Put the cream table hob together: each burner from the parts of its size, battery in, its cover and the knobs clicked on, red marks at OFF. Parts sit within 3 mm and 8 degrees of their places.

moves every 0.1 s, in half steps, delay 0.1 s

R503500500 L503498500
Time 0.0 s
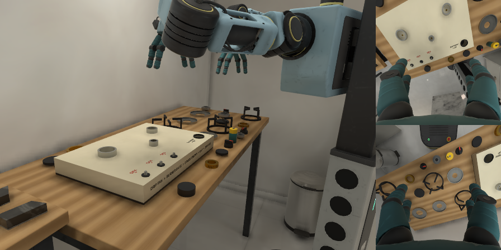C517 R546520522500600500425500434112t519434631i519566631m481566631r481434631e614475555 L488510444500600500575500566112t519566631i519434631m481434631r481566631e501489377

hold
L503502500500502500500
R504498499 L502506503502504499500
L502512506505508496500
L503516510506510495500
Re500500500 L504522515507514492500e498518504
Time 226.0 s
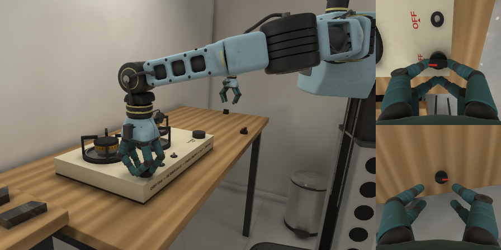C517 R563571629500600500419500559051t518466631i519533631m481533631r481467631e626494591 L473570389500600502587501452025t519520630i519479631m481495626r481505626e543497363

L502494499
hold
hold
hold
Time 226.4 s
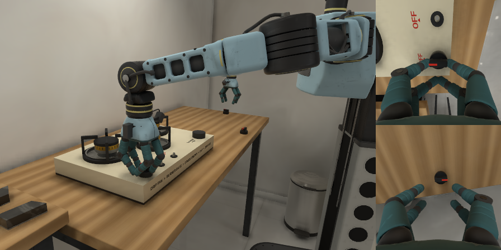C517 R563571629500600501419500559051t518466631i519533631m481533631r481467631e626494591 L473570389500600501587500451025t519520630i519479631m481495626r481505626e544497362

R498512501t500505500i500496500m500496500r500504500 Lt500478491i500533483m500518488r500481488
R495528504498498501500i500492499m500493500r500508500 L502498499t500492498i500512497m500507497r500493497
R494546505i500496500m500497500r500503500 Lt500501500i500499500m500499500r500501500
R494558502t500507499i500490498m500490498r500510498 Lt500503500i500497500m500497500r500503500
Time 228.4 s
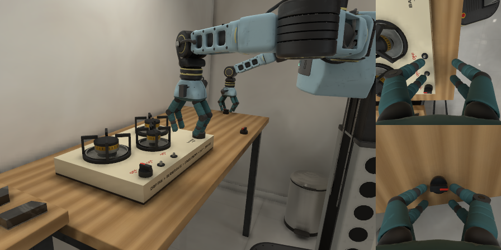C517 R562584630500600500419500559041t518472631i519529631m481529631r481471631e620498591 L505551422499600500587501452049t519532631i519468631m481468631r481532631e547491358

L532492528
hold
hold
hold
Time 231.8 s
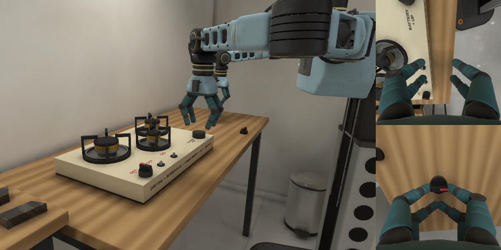C517 R538562566500600500415500553026t519480630i519522631m481505626r481494626e610497590 L510550428500600501587500452049t519532631i519468631m481468631r481532631e546491359

R459470378500496500500i501470486
R460470379500496500500i501470486
R459470378498496501500i501470486e406504464
R458470381498496501500i501470486e407498458
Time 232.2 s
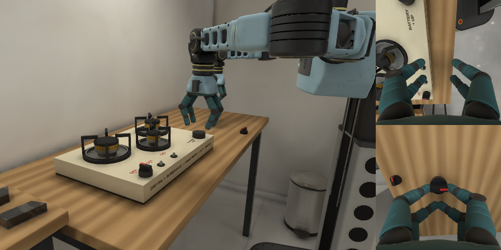C517 R530557545500600500414500551026t518480630i519522631m481505626r481494626e595499586 L510550428500600501587500452049t519532631i519468631m481468631r481532631e546491359

R458470381498496501500i501470485
R458468381498496501500i501470485
R460470379498496501500i501470485
R460470379498496501500i501470486
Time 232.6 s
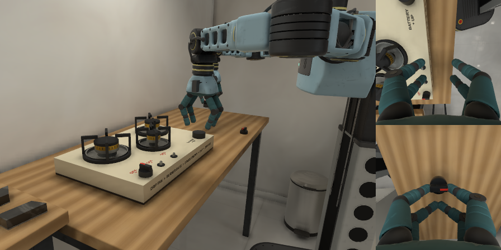C517 R523552524500600500413500549026t518480630i519522631m481505626r481494626e579498576 L510550427500600501587500452049t519532631i519468631m481468631r481532631e546490359

R461470384i501470486
R467474399500496500500i501470486
R474480421i501470486e448486439
R484486449i501470486e469490460 Le500496503
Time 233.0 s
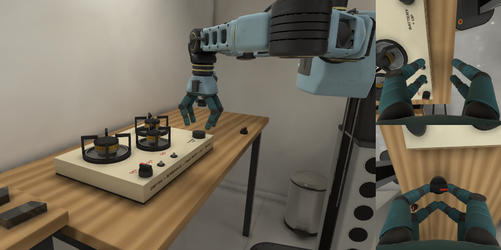C517 R516548506501600500412500547026t518480630i519522631m481505626r481494626e566497564 L510550427500600501587500452049t519532631i519468631m481468631r481532631e546490359

Re484492479
R499496493
hold
R503498500498500501500
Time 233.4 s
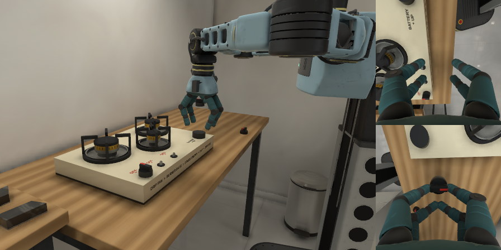C517 R515547503500600500412500547026t518480630i519522631m481505626r481494626e564496561 L510550427500600501587500452049t519532631i519468631m481468631r481532631e546490359

hold
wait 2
R502500503
R502502506
hold
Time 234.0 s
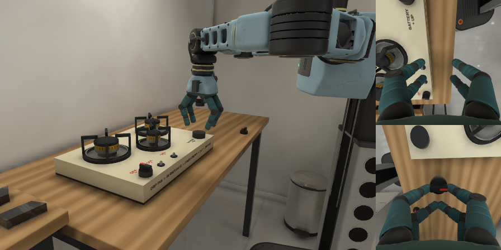C517 R515547503500600500412500547026t518480630i519522631m481505626r481494626e565496561 L510550427500600501587500452049t519532631i519468631m481468631r481532631e546490359

hold
R504498502
hold
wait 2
B500505500
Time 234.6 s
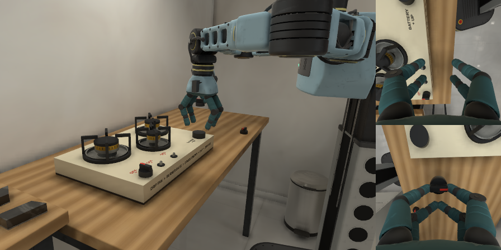C517 R515547503500600500412500547026t518480630i519522631m481505626r481494626e565496562 L510550427500600501587500452049t519532631i519468631m481468631r481532631e546490359

B501514500
B501525500
B501535500
B501543500
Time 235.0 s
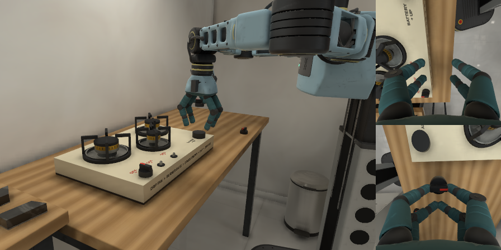C517 R513547497500600499412500547026t518480630i519522631m481505626r481494626e562496552 L508550421500600500587500451049t519532631i519468631m481468631r481532631e544490350

B502550500
B502555501
B502558501
L502500499 B502559500
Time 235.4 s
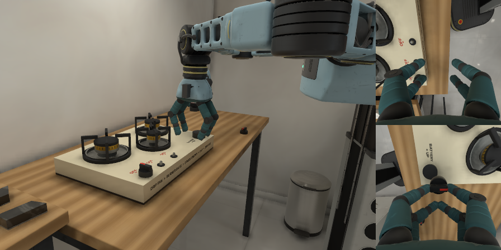C517 R507547474500600500412500547026t518480630i519522631m481505626r481494626e556496529 L502550398500600501588500452049t519532631i519468631m481468631r481532631e538490327

B502559500
B502556500
B501551500
B501545500
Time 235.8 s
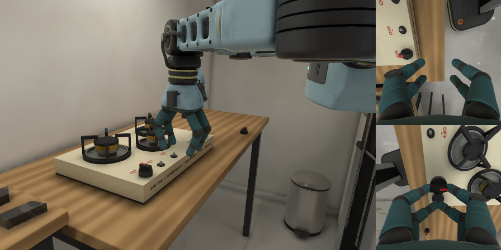C517 R501547449500600500412500547026t518480630i519522631m481505626r481494626e550496506 L496550373500600501588500452049t519532631i519468631m481468631r481532631e531490303

B501537500
B501527500
B501517501
hold
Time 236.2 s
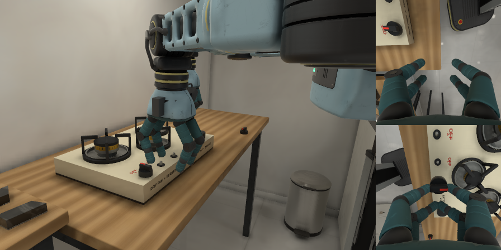C517 R497547435500600500412500547026t518480630i519522631m481505626r481494626e547496493 L492550359500600501588500452049t519532631i519468631m481468631r481532631e528490291

hold
hold
Ri501469485
hold
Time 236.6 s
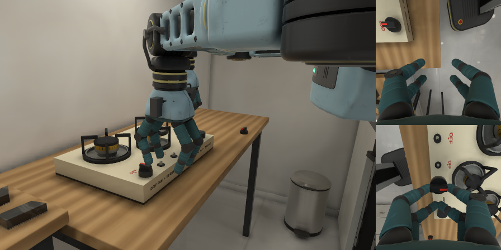C517 R497547435500600499412500547026t518480630i519522631m481505626r481494626e547496493 L492550359500600500588500452049t519532631i519468631m481468631r481532631e528490291

hold
hold
hold
hold
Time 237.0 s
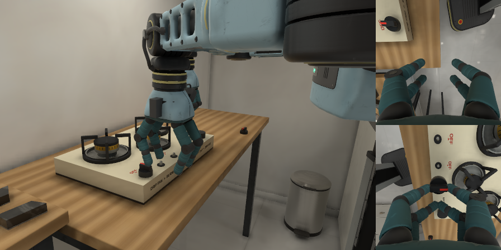C517 R497547434500600500412500547026t518480630i519522631m481505626r481494626e546496493 L492550358500600501588500452049t519532631i519468631m481468631r481532631e528490291

R503510500
R503524498
R501542494t501518494i501469485
R501552494
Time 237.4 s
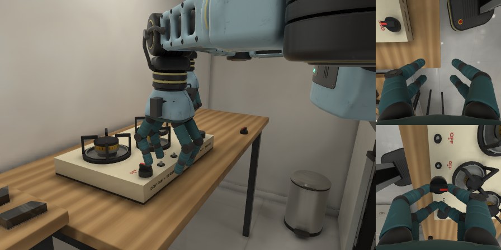C517 R497550434500600500412500547026t518480630i519522631m481505626r481494626e546498493 L492550358500600501588500452049t519532631i519468631m481468631r481532631e528490291

R501550494
R502540496
R503522498
hold
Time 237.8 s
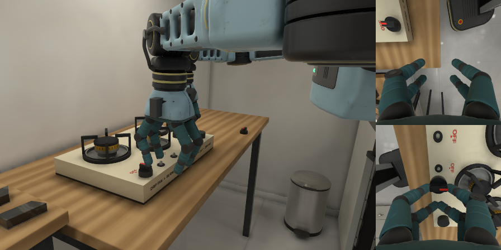C517 R497558433500600500412500547026t519479631i519521631m481505626r481494626e546502492 L492550358500600501588500452049t519532631i519468631m481468631r481532631e528490291

hold
hold
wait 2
Rt499519493i501470485
Ri501470485
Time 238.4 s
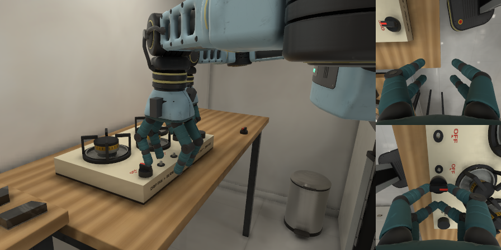C517 R497558433500600500412500547026t519479631i519521631m481505626r481494626e546502492 L492550358500600501588500452049t519532631i519468631m481468631r481532631e528490291

Ri501470485
Ri501470485
Ri501470485
Ri501470485
Ri501470485
Ri501470485
R499506496i501470485
R493516485i501470485
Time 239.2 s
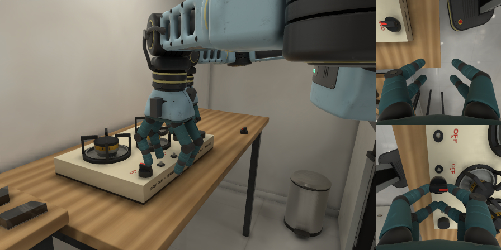C517 R497558433500600500412500547026t518479631i519521630m481505626r481494626e546502492 L492550358500600501588500452049t519532631i519468631m481468631r481532631e528490291

R487528477i501470485
R485538474i501470485
R488540479i501470485
R495536486i501470485
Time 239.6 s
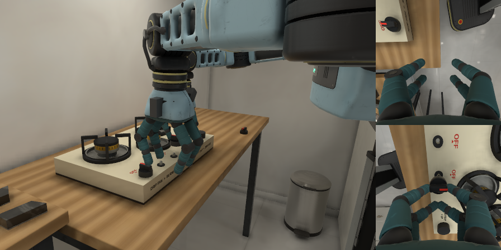C517 R494564429501600500412501547026t518479631i519521630m481505626r481494626e544505487 L492550358500600501588500452049t519532631i519468631m481468631r481532631e528490291

R500530497i501470485
R503526500i501470485
R501520502
hold
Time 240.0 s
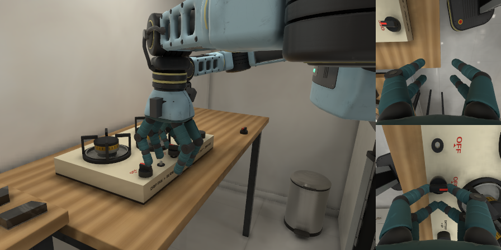C517 R494569428500600500412500547026t518479631i519521630m481505626r481494626e544507486 L492550358500600501588500452049t519532631i519468631m481468631r481532631e528490291

R503504500
hold
hold
R504510502t501527489i501461477m500479486r500522486
R504516502t501528487i501459474m500477484r500524483
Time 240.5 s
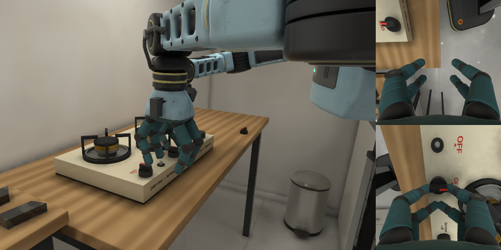C517 R494570428500600500412500547026t518479631i519521630m481505626r481494626e544507486 L492550358500600501588500452049t519532631i519468631m481468631r481532631e528490291

R502522503t500529487i501459474r500524483
R501526502t500528487i501459474m500477483
R501526502t500529485i500459476
R501522502
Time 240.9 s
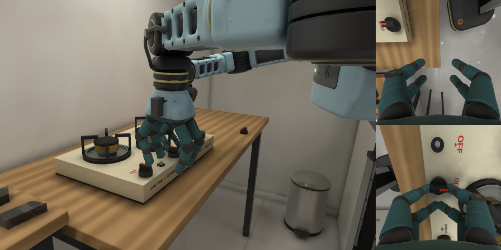C517 R494570428499600499412500547025t518480630i519521630m481504625r481494626e544508486 L493550358500600501588501452049t519532631i519468631m481468631r481532631e528490291

R501514502e496498495
R501506502
R501500502
R501494502
